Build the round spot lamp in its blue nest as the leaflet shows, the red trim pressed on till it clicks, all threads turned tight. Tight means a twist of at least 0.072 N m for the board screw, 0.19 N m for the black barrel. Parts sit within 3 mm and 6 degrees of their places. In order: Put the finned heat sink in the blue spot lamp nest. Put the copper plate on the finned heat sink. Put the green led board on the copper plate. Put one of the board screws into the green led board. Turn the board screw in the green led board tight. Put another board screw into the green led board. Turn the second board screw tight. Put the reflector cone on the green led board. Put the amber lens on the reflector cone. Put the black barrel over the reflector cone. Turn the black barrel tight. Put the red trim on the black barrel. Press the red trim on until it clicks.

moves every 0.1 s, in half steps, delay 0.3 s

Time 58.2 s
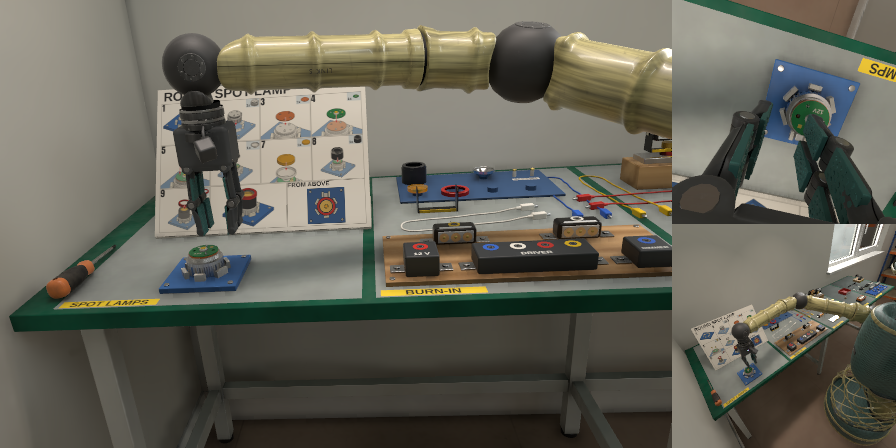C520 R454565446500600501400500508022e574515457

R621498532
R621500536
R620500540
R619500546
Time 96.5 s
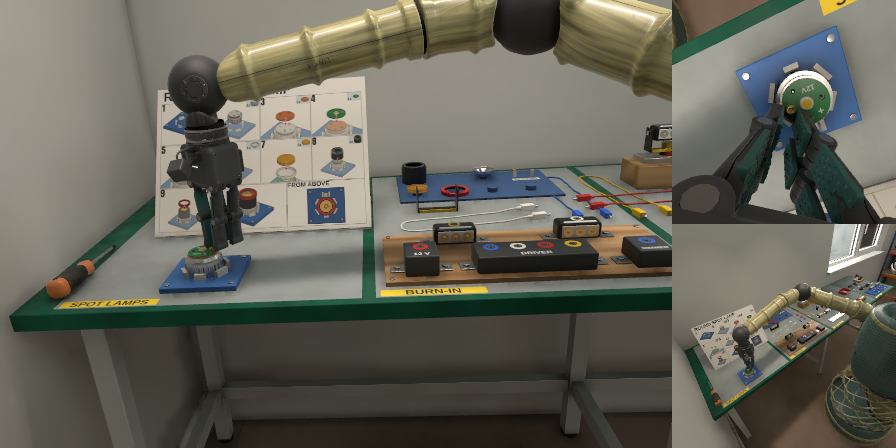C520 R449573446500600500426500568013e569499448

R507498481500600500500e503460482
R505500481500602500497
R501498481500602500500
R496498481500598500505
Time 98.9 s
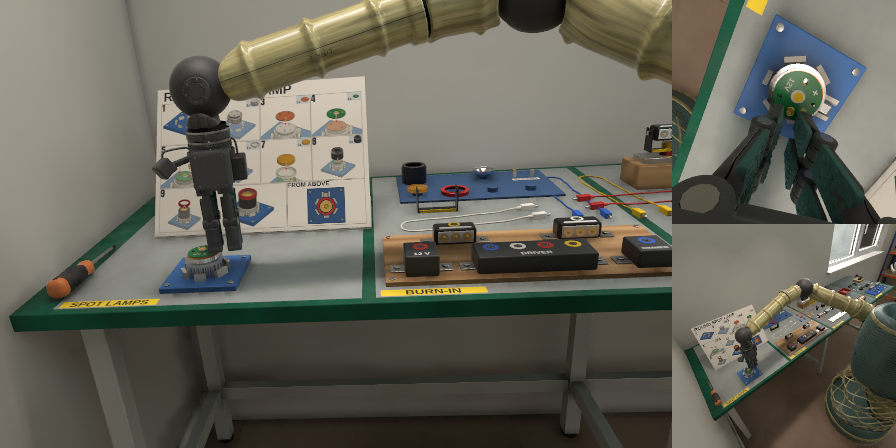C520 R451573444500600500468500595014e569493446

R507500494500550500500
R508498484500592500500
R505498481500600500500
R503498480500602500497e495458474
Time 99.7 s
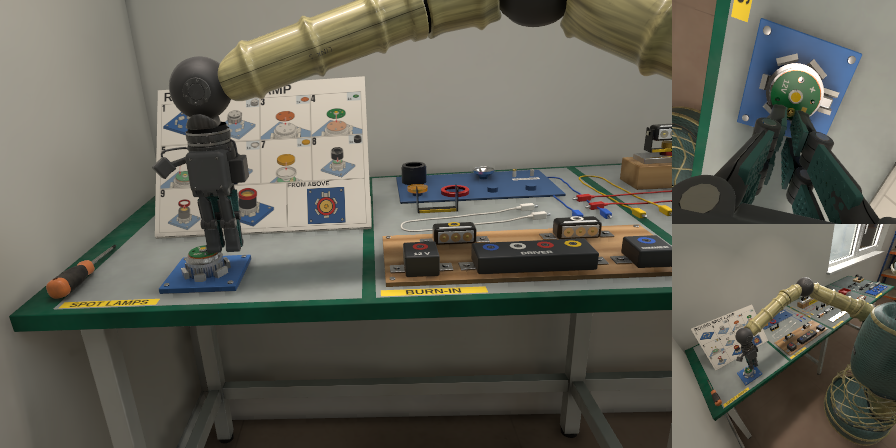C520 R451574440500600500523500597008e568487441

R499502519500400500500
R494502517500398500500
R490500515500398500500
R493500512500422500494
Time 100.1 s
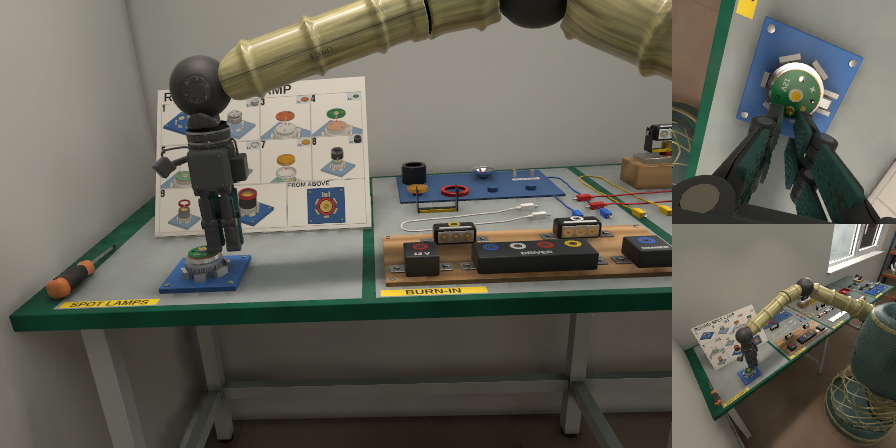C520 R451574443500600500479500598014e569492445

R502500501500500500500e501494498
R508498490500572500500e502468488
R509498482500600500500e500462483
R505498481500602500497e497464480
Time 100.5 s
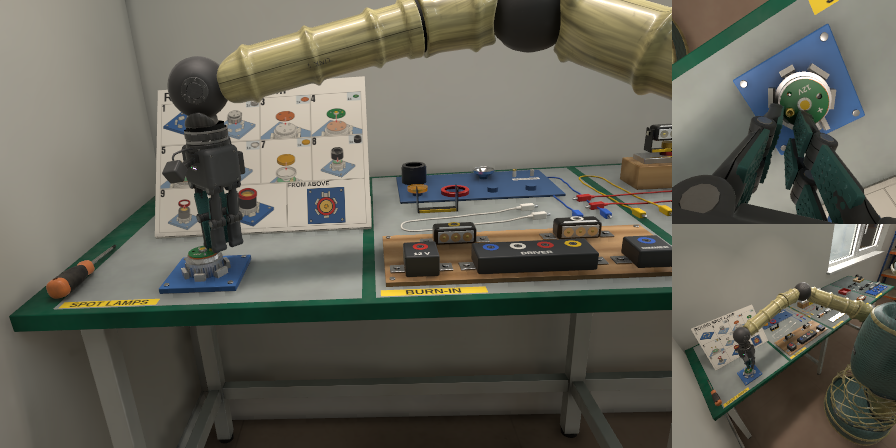C520 R450574445500600500440500580008e569496447

R501496481500602500500e494464476
R498496482500592500506e490468475
R500498494500524500500e498492493
R503498510500444500500
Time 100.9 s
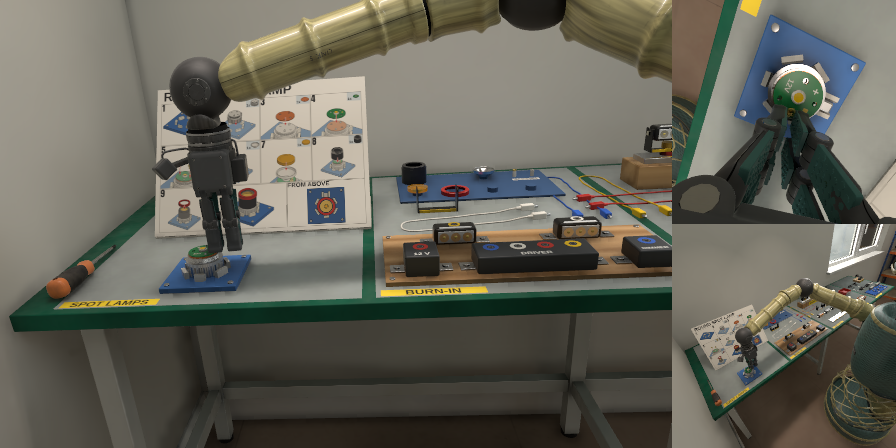C520 R451574441500600500520500598007e569488443

R501502520498406499500
R497500520500398500500
R492502516500398500500
R491502513500400500494
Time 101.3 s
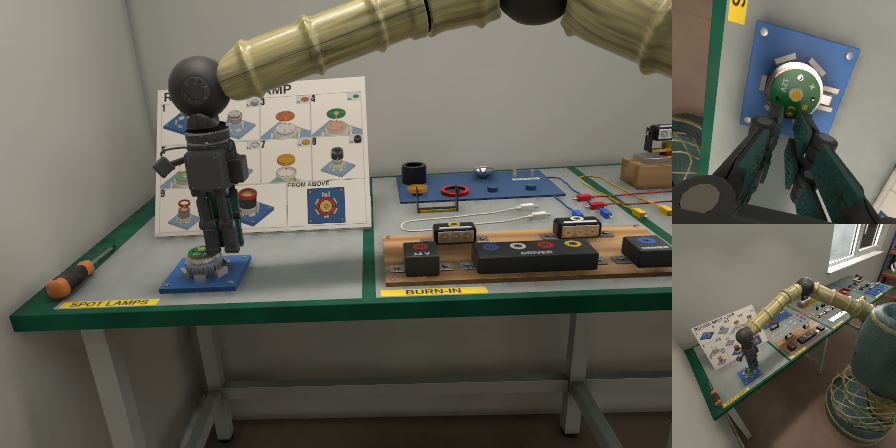C520 R451574443500600500481500598014e569491444

R495502507500452500500
R506498496500534500500e505480493
R509498487500586500500
R507498481500600500500
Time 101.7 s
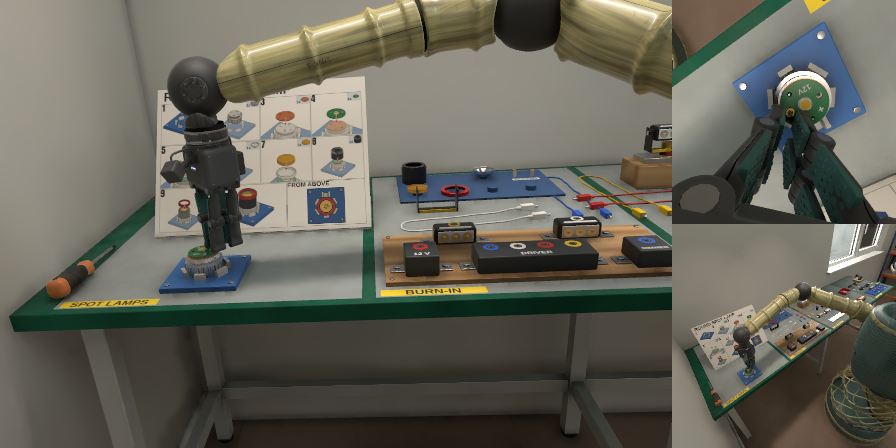C520 R449574445500600500435500576008e569498447

R503498480500602500497
R499498480500602500500e491460473
R499498487500570500505
R501498503500490500500
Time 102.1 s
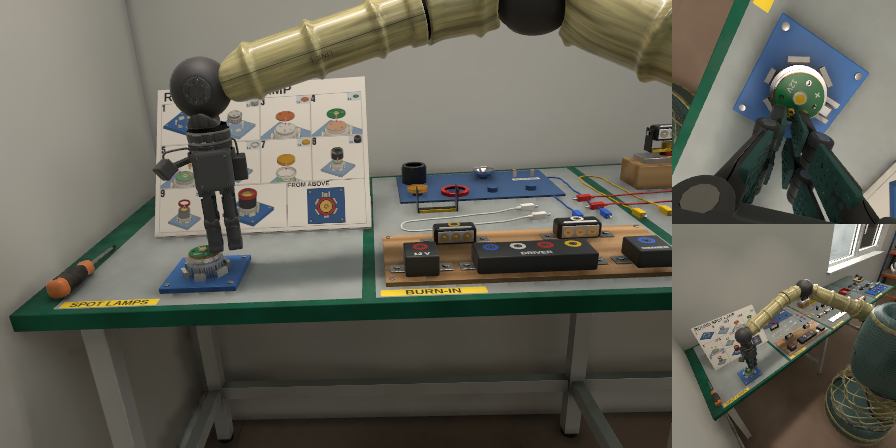C520 R451574442500600500500500600008e569490444

R501500513500424500500
R499502519500402500500
R495500518500398500500
R492500516500398500500
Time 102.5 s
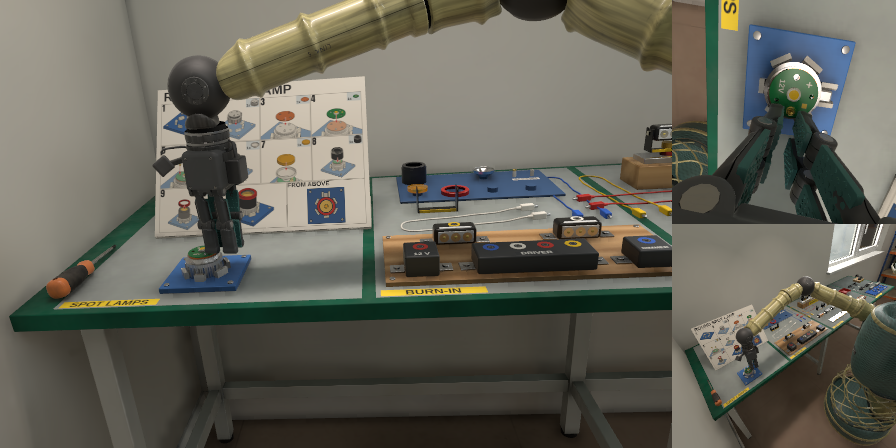C520 R451574442500600500502500600013e569489443

R490502515500406500500
R494502510500440500500e502530511
hold
hold
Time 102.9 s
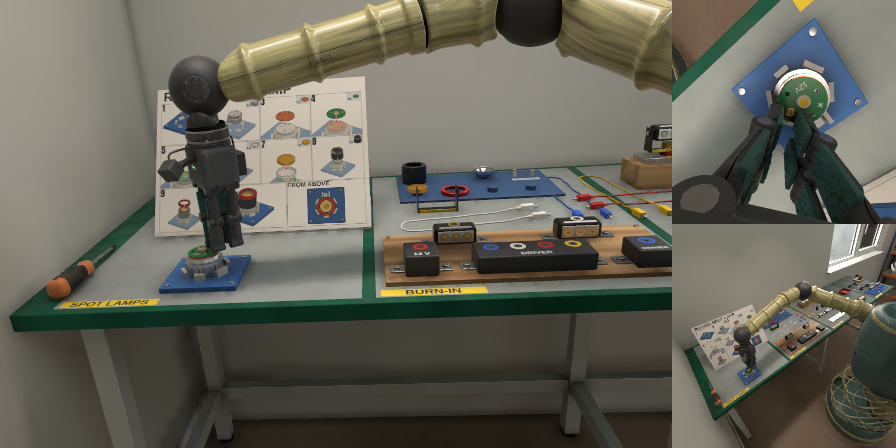C520 R449574445500600500433500574013e569498447

R501498498
R501500498500508500494
R505500493500542500500e502474490
R509498487500580500500e503456482
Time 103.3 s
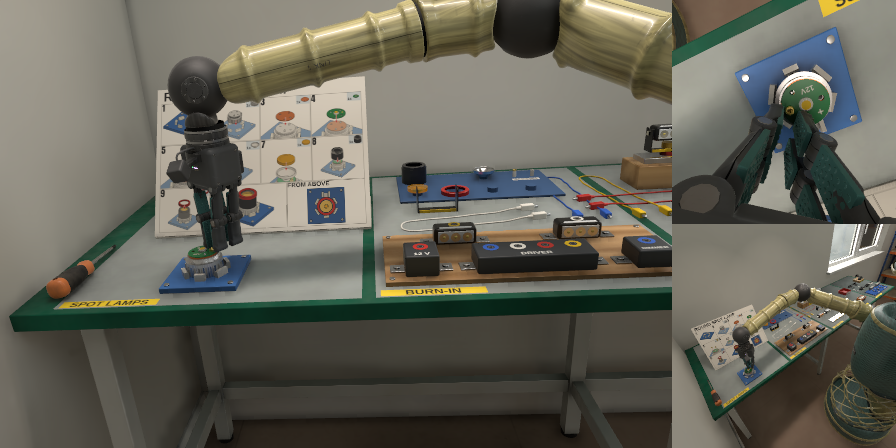C520 R449574446500600500427500568013e569500448

R509496482500598500500
R505498481500602500500
R502498479500602500497
R498496478500600500505
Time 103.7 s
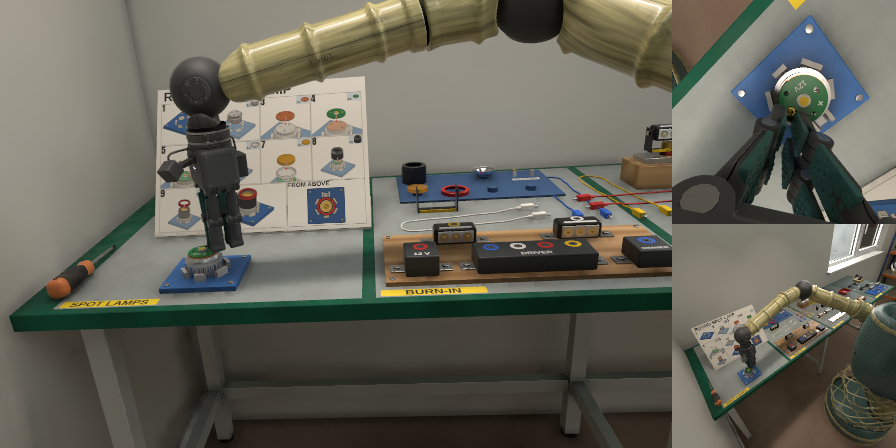C520 R451574443500600500478500598008e569493445

R499496491500540500500
R502496507498458499500
R502502518498410499500e507530522
R497504520499398502500e505530521
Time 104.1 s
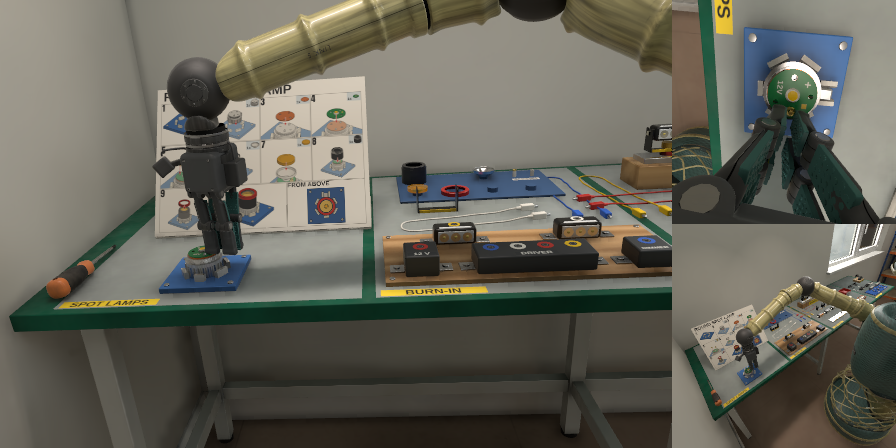C520 R451573440500600501527499596013e568487441

R494500517500398500500e501536520
R492498516500398500500e500550523
R494502510500436500495e498526510
R503502499500518500500e498486493
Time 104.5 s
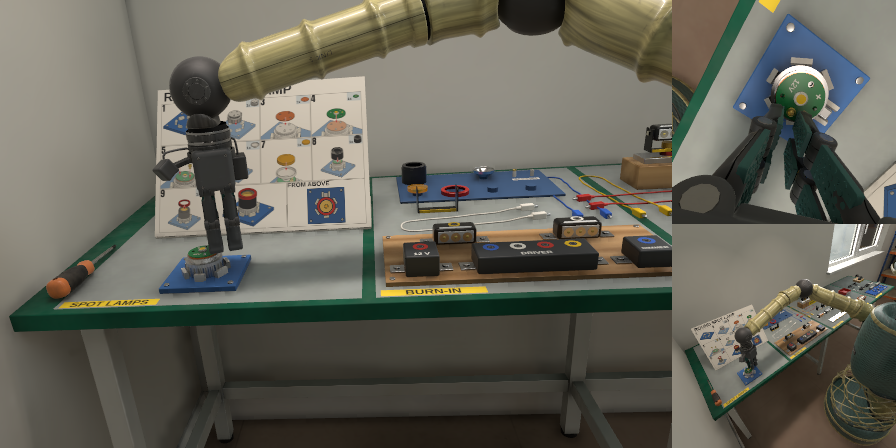C520 R450573444500600500457500590013e569494446

R508498484502580501500
R507498481500600500497
R505498481500602500500
R501498481500600500500e493462474
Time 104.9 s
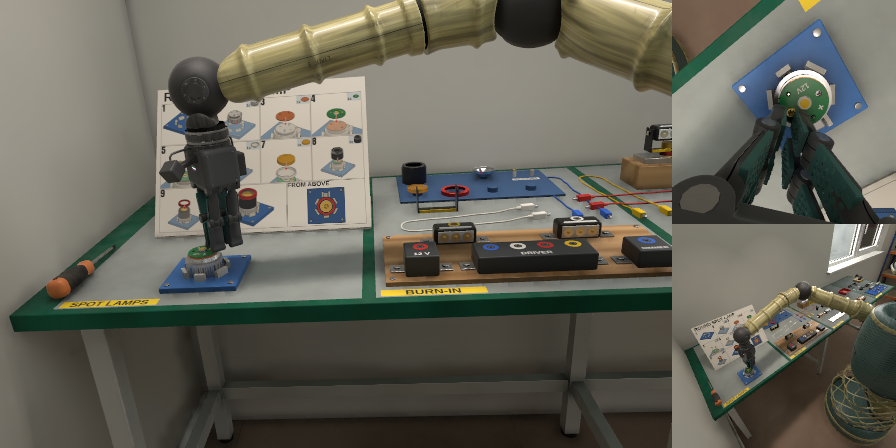C520 R450574444500600500458500591008e569494446

R498496482500582500506
R501496498500508500500
R502496511500434500500
R501502520498404499500
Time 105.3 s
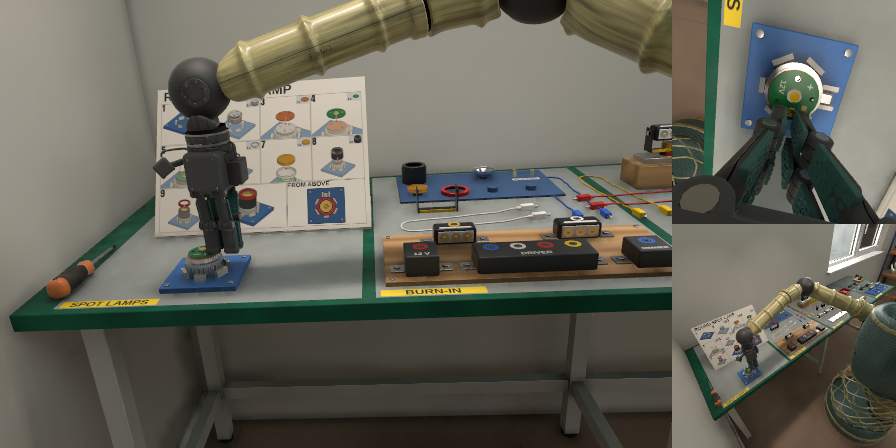C520 R451574440500600501529500596008e568487441

R495502518498398499500
R492500516500396500500
R491500513502404501494
R498502506500468500500e499506502
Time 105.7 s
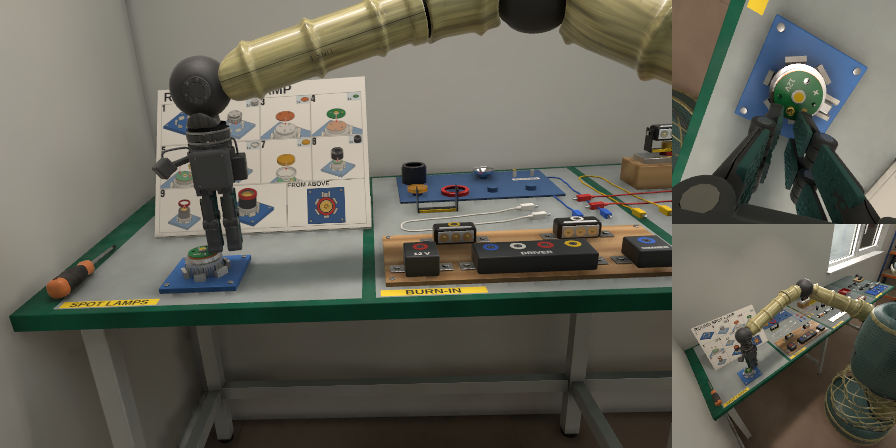C520 R450574444500600500459500591014e569494446

R507500494500550500500
R510498485500592500497
R507498481500602500500
R503498480500602500500e495458474
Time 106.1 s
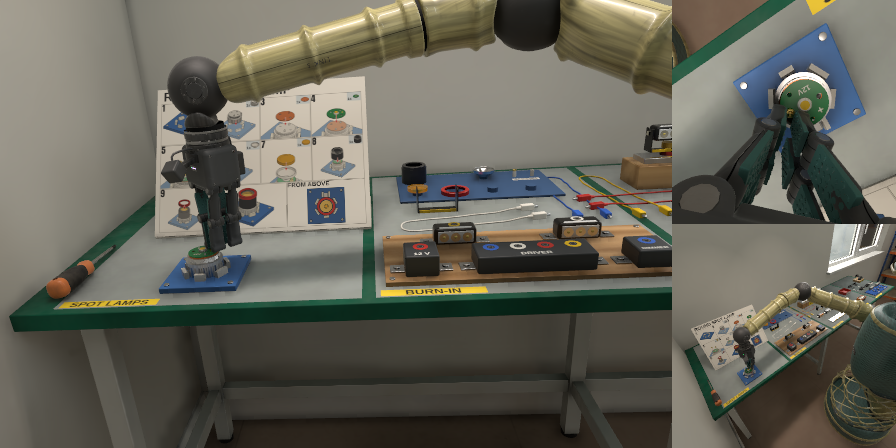C520 R450574444500600500448500586008e569495447

R500498478500602500500
R498498489498556499506
R502498505498472499500
R503498514500416500500
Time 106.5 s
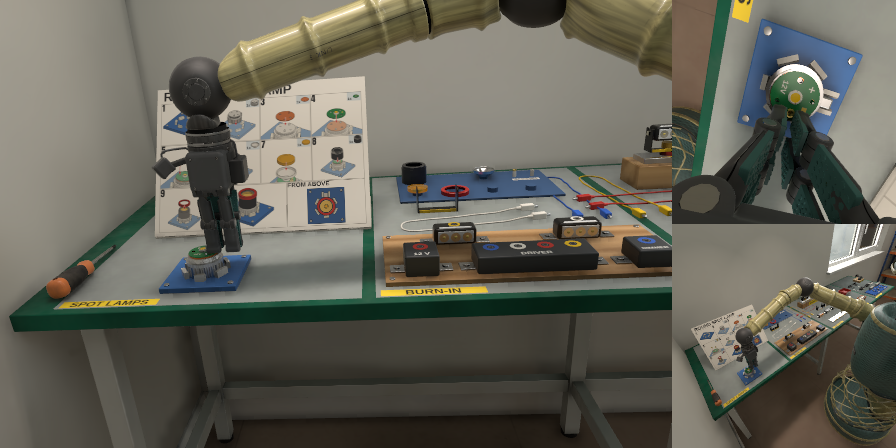C520 R451574440499600501523500597008e568487442

R500502517500400500500
R494502517500398500500
R490500515500398500500
R493500512500424500494
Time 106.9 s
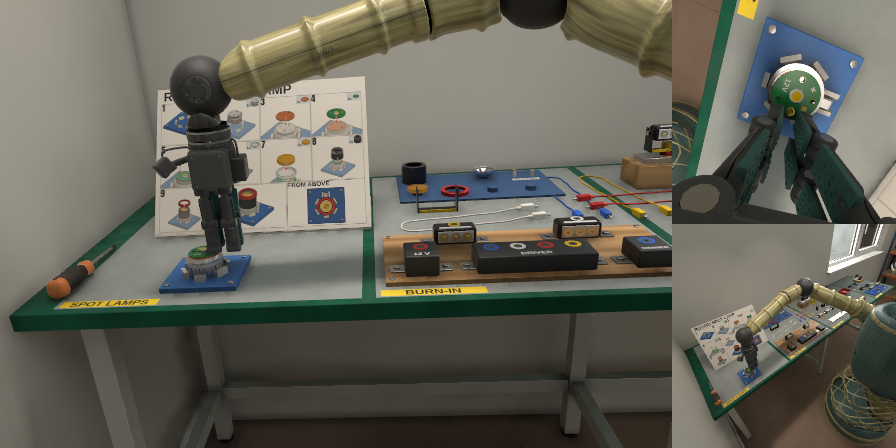C520 R451574443500600500479500598014e570492445

R502500501500502500500e501492496
R508500490500572500500
R509498482501598498500
R505498481501602498500
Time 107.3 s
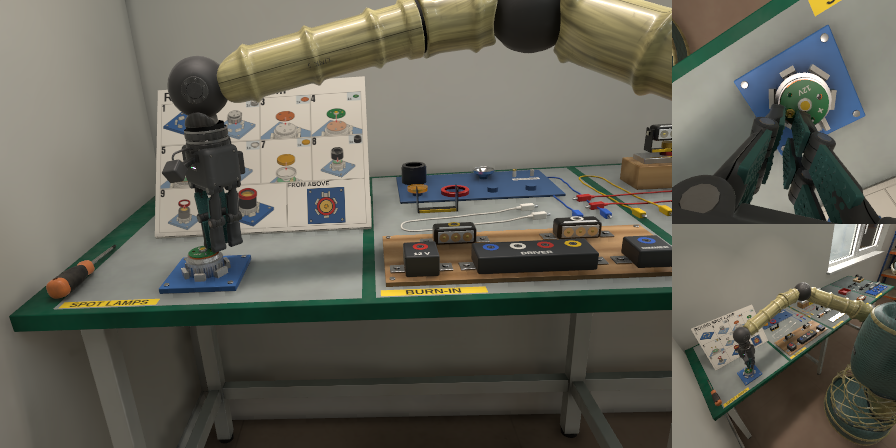C520 R450574445500600499440500580008e569497447

R502498479500602500497
R497498480500592500510
R500498494500524500506
R503500510500444500500e506514513
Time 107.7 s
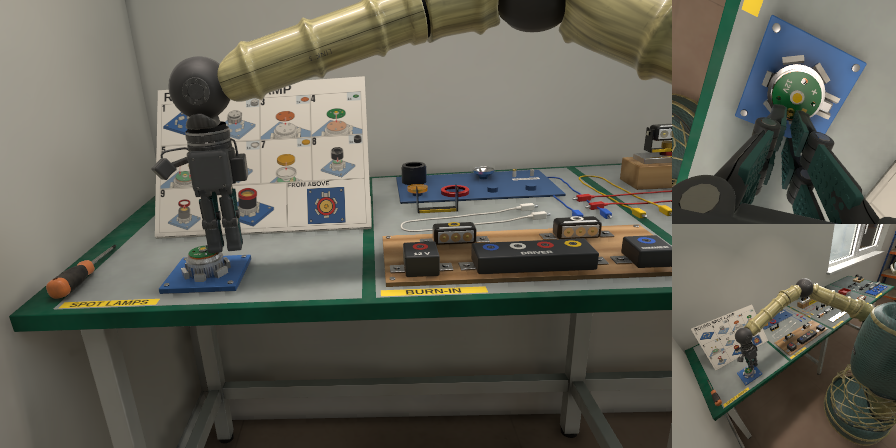C520 R451574441500600500512500599008e569489443

R499504519498406499500e507530522
R495500518498400499500e505536521
R494500517500398500500e502542522
R492500516500398500494e498548521
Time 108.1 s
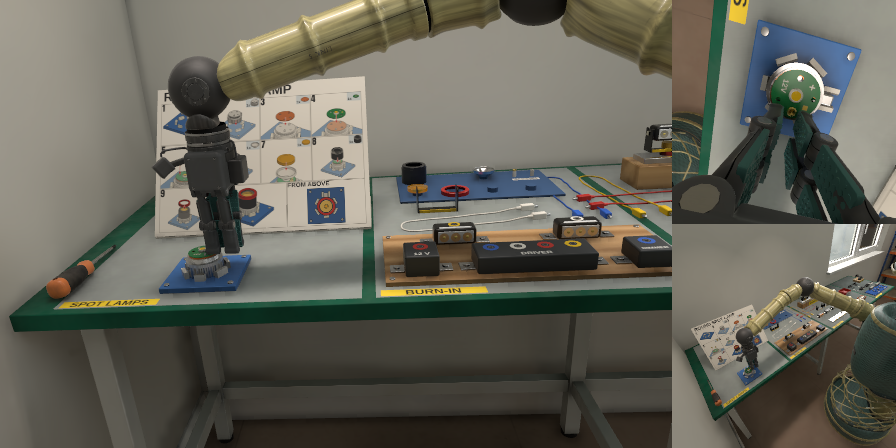C520 R451574442500600500490500600014e569491444

R496500509500452500500e499512504
R506502496500536500500e502476490
R509502487502588501500
R506504483500602500500
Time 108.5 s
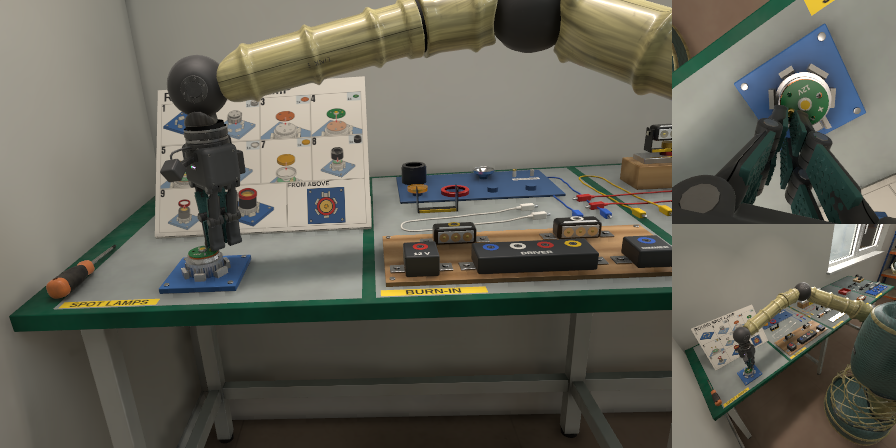C520 R449573445500600499434501576006e569497447

R503502482499602497500
R499502480499602497500
R498502484501570498508
R502502501500492500500
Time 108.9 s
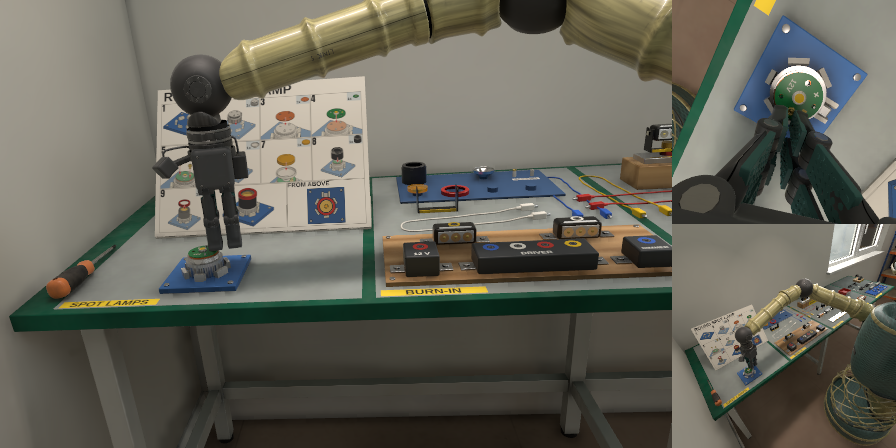C520 R451573442500600500500500600006e569490444

R503504514500424500500
R499502519500400500500e505532521
R496500516500398500500e501528515
R491498513500398500500e499542519
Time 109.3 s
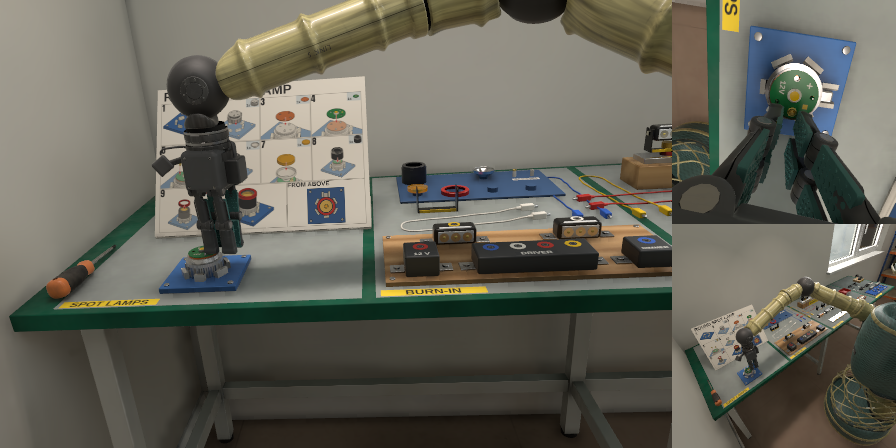C520 R451574442500600500492500600014e569490444

R492502516500406500500e497548520
R494502510500442500500
R499498504
hold
